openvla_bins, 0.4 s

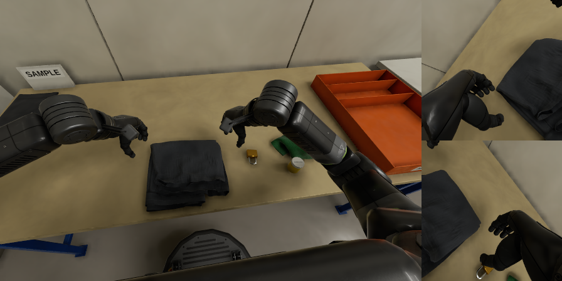R 72 -11 548, 3 64 77, -48 -66 58, 49, tips 15 15 125, 21 79 126, 4 79 126, -13 80 122, -28 83 110. L -225 15 527, -3 65 76, -22 74 -64, 52, tips 15 -14 125, 21 -80 126, 4 -81 125, -12 -81 122, -28 -83 109. Base. Head -8 52. Camera 586, 0 -59 -81

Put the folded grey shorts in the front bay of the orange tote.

107 119 148 123 139 140 196 128 123 128 128 133 128 128 133 128 128 133 128 128 132 126 135 115 151 125 125 124 196 128 131 128 128 125 128 128 125 128 128 123 127 128 124 127 128 128 128 128 128
